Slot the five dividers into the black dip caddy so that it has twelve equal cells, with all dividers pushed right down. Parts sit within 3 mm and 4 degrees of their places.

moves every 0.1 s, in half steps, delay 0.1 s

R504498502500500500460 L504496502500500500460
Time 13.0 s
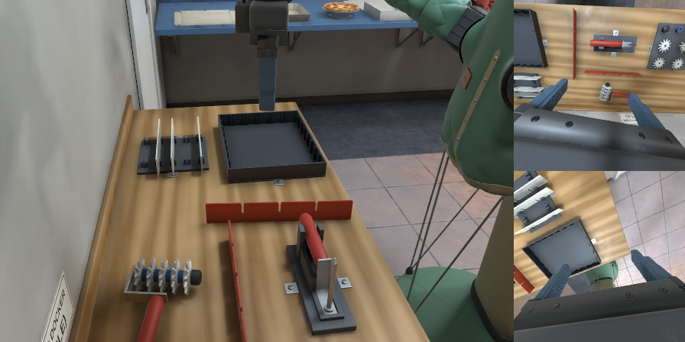C531 R491570563500600500505500600110e561534666 L501559405500600500496500400110e619504356

R506504481500500500460 L499514493500514500460
R510514450500498500460 L493542480500538500460
R513526417500498500460 L487570464500552500460
R516532398500498500460e448500431 L485588453500556500460
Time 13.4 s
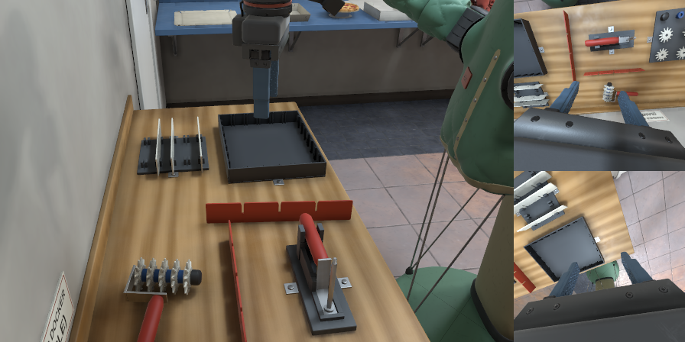C531 R492573555500600500504500600065e558534663 L500565402500600500477500403061e618508354

R519534391500498500463e449498425 L484594450500556500467
R521532392499498502500e449502420 L486592451499556502500
R522534390497498501500e446506415 L485592453499556502500
R521534392498498499500e449506410 L484594455499554502500
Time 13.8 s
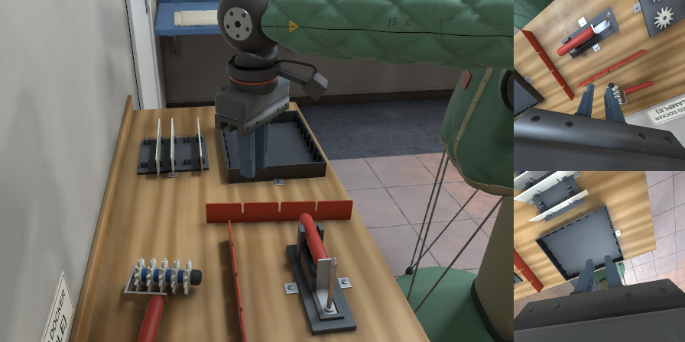C531 R495581531500600501502499600021e548533648 L496587391500600500439500421020e615523346

R518534393500498500500e450510406 L484594455499554502500
R519536391499496502500e452514402 L486596455500556500500
R518534388e455514399 L487592464500556500500
R518532393498498499500e460516397 L491586475499554502500
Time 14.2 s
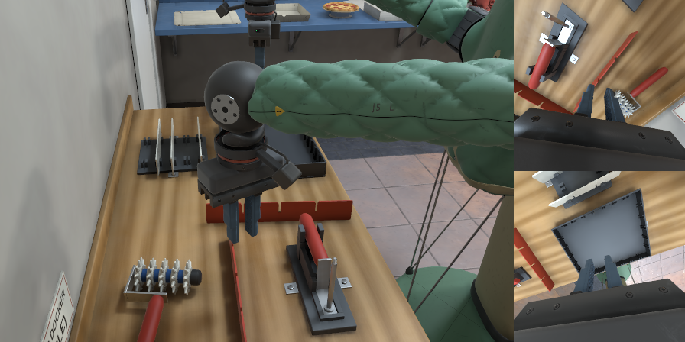C531 R499589506500600501500499600021e539533629 L492609381501600501412501453020e612535341

R520534394498498499500e464520394 L496568488499548502500
R519534391e466522389 L503546497499538502500
R519534391499498502500e470522388 L504522502499524502500
R519534391499496502500e474526385
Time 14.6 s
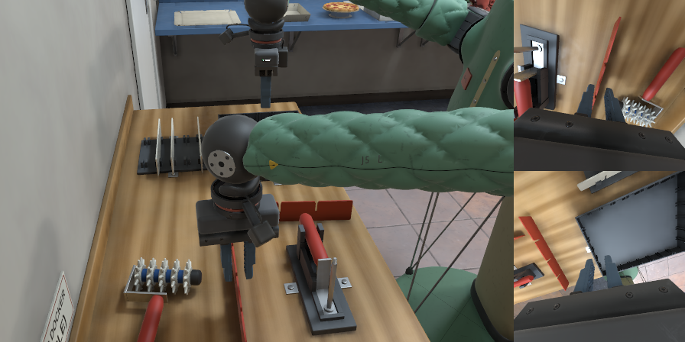C531 R503597482500600500499500600021e532535608 L491623378500600500401500484020e610542339

R520534389e479528383 L501498503
R520534389498498499500e484530381
R520538389
R518540393499498502500 L504494502
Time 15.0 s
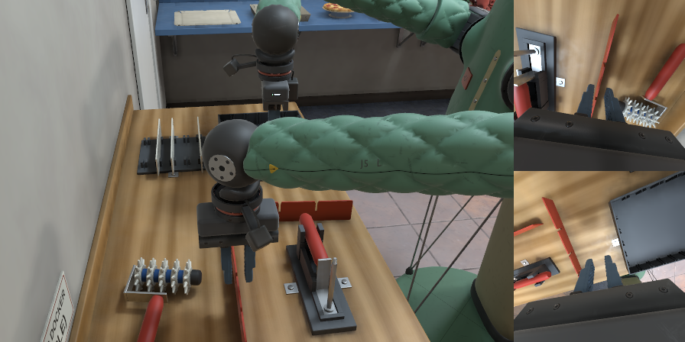C531 R506605457501600500497500600021e528539585 L491624378500600500401500486020e610542339

R516548405499496502500
R514560424
R511560453
R505548483497498501500
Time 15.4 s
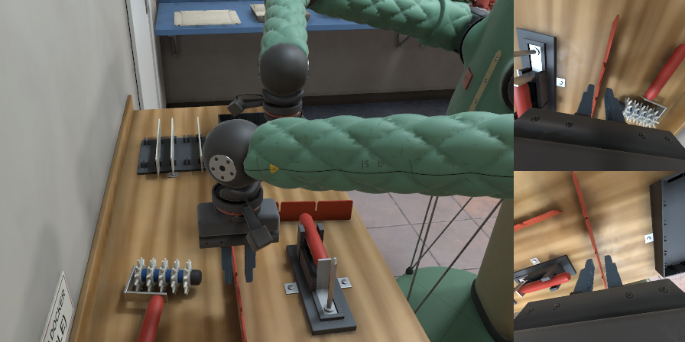C531 R509618438500600501495499600021e527546564 L491623378500600500401500486020e610542339

R502526501
hold
hold
R502496501
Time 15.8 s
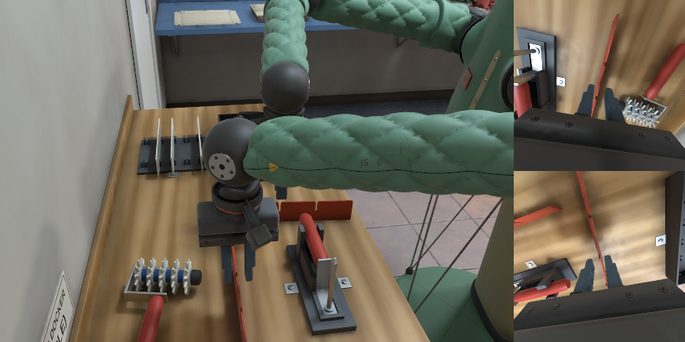C531 R509623437500600500494500600021e527550562 L491623378500600500401500486020e610542339

hold
hold
hold
R504494506 L504492506
hold
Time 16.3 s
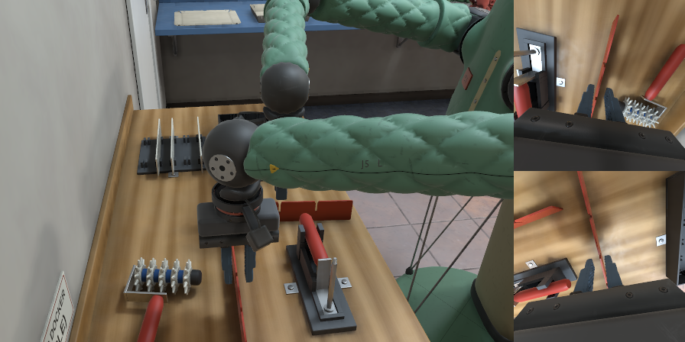C531 R509623436500600500494500600021e527550562 L491623378500600500401500486020e610542339

hold
hold
hold
R500532500e498524480
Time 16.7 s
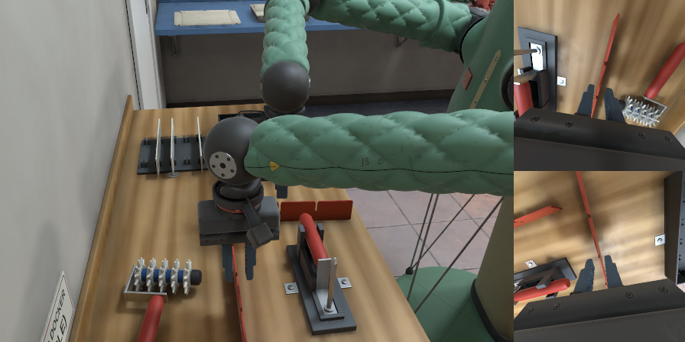C531 R510623437500600500494500600021e527550562 L491623378500600500401500486020e610542339

R500566500e495538474
R502570501e493550475
R502552501500502500479e495540481
R501528503e496532483
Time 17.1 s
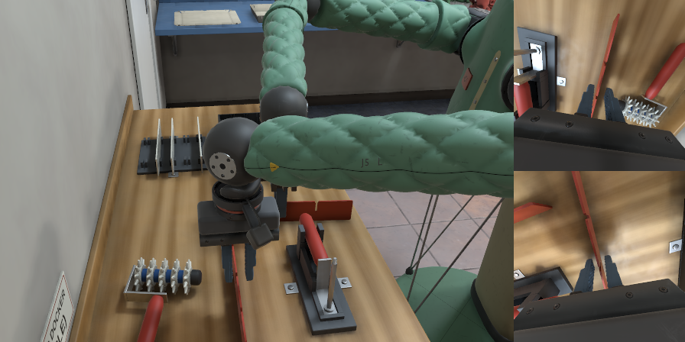C531 R509635436500600500495500600021e526555561 L491623378500600500401500486020e610542339

R501508503e499518487
Re500514485
hold
hold
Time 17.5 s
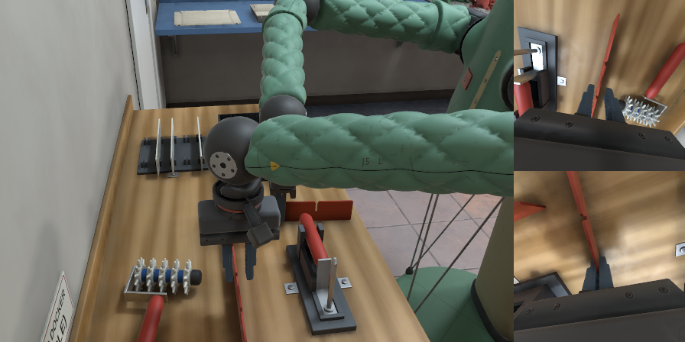C531 R509638437500600500495500600003e525557560 L491623378500600500401500486020e610542339

hold
hold
R502468501
R502436505
R500414522500508500500
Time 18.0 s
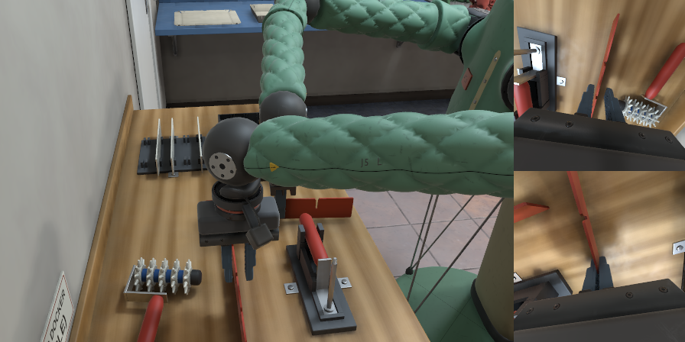C531 R509634436500600500495500600003e526556560 L491623378500600500401500486020e610542339

R495416543500520500500
R489444573500538500500
R482478601502552501500e499476575
R479494613502558501500e501480582
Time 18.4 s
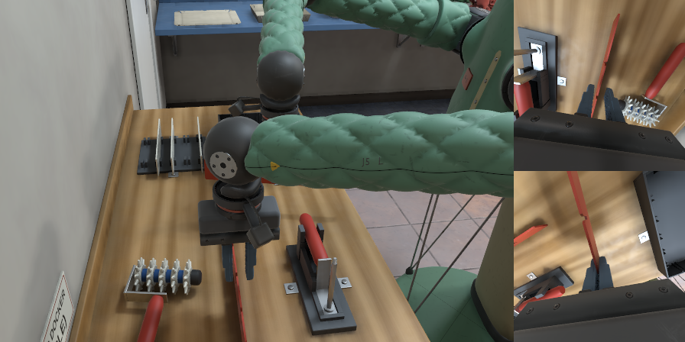C531 R507621448500600500516500599003e526547570 L491623378500600500401500486020e610542339

R479498613500558500500e503484586
R481498613501558503500
R482496612502558501500
R481496613502558501500
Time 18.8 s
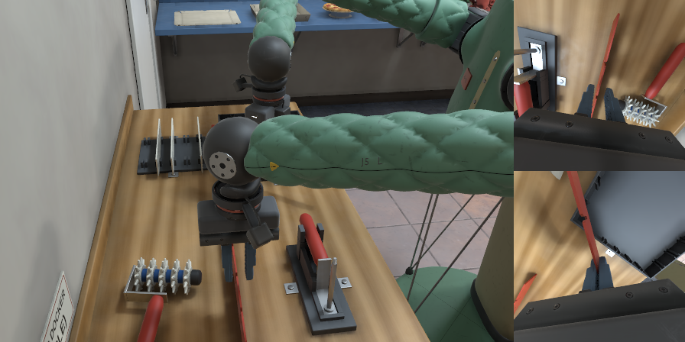C531 R502621473499600501557500582003e528541592 L491623378500600500401500486020e610542339

R482496612502556501500
R481496613502558501500e519486575
R481498609502558501500
R484500597502560501500
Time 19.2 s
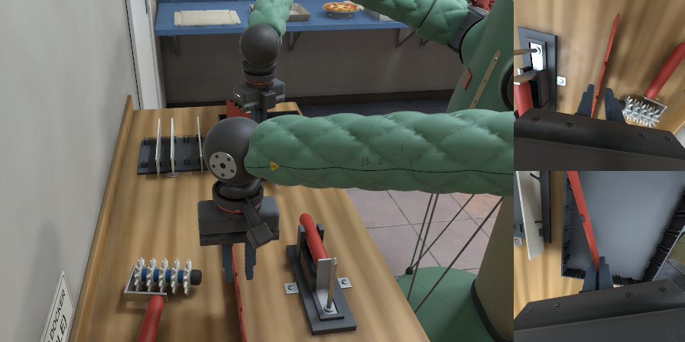C531 R498621497499600502586500551003e532536612 L491623378500600500401500486020e610542339

R488508582502556501500
R493514553502540501500
R497518527502524501500
R500512511
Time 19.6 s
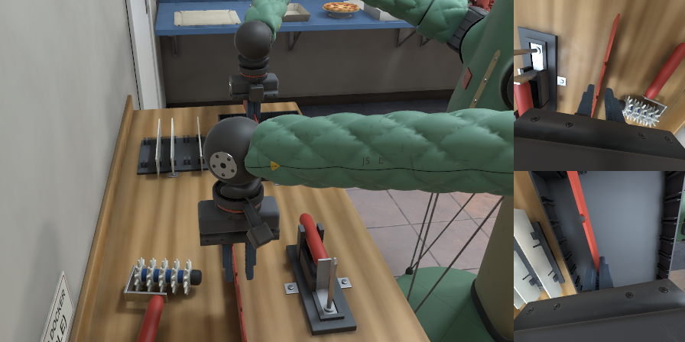C531 R495623512500600503599500517003e537535625 L491623378500600500401500486020e610542339

R501502503500502500500
hold
hold
R503496503
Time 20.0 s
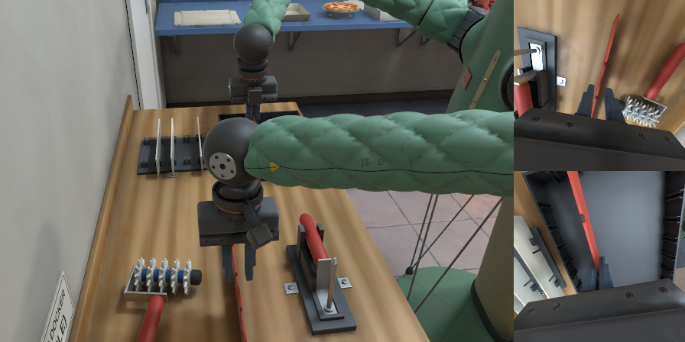C531 R495625512500600504599500515003e537535625 L491623378500600500401500486020e610542339

hold
R501498503
R501502503
R502508501497498501500e493510491
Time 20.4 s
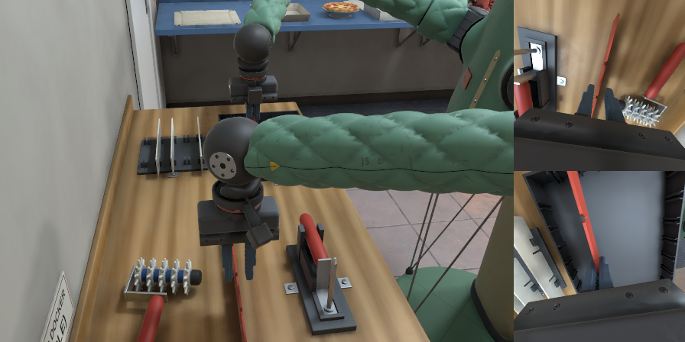C531 R495625512500600504599500515003e537535626 L491623378500600500401500486020e610542339

R502512501
R502510501
R503506499
R503504497498500499500
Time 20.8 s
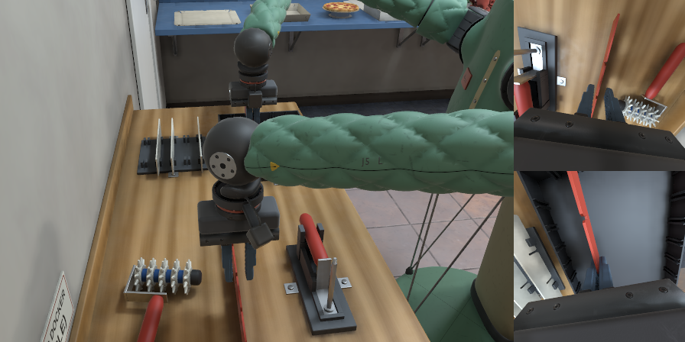C531 R495628512499600503599500516003e536536626 L491623378500600500401500486020e610542339

R503506499494500498500
R504512502494500500500
R503522503
R503530503
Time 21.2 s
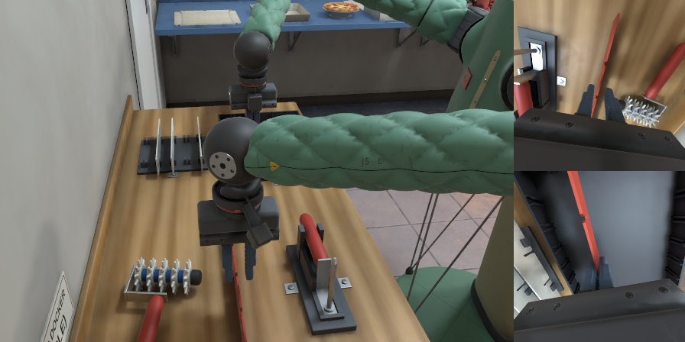C531 R495630512500600499599500515003e536538627 L491623378500600500401500486020e610542339

R501536503
R502534501
R501528503
R503520503
